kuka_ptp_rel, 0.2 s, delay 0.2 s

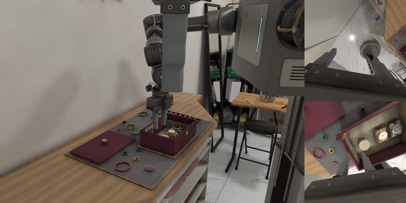R joints 85 18 -112 115 -70 -14 48, 408 -132 131, 0 0 -100, -67 -74 0, 37. L joints -9 136 8 108 -68 41 124, 396 512 492, 0 0 -100, 0 -100 0, 110. Torso joints 875. Base. Camera 408 815 552, 3 -95 -32, -100 -4 2

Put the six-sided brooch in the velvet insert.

R: PTP_REL {A1 -2.81, A2 -7.35, A3 -0.41, A4 -11.31, A5 1.35, A6 1.03, A7 -2.37}
L: PTP_REL {A1 -0.03, A2 0.07, A3 0.07, A4 -0.01, A5 0.00, A6 0.05, A7 0.05}
